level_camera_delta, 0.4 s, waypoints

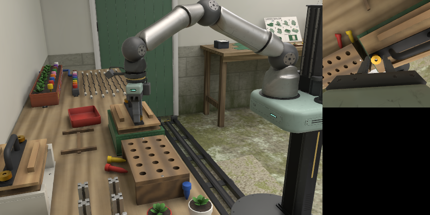R -88 366 965, 0 100 0, 9 0 100, 39. Camera 486, -1 33 94, 100 3 0

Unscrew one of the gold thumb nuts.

R500500499500589500500
